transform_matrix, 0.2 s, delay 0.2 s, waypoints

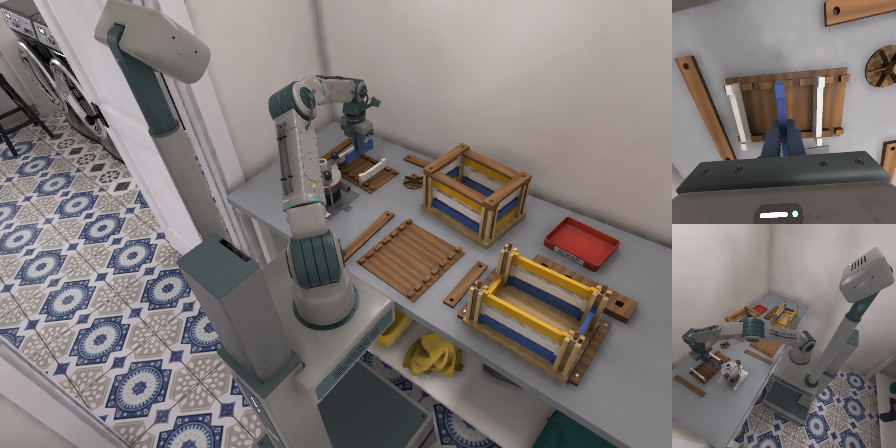R 589 345 87, 0 0 -100, -10 -100 0, 9. Base. Camera -327 -549 975, 47 55 -69, 67 -73 -13
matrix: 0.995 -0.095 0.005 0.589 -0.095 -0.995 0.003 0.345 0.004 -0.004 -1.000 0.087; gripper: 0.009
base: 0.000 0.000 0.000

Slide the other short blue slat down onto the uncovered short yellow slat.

matrix: 0.995 -0.101 0.003 0.567 -0.101 -0.995 0.000 0.289 0.003 0.000 -1.000 0.190; gripper: 0.000
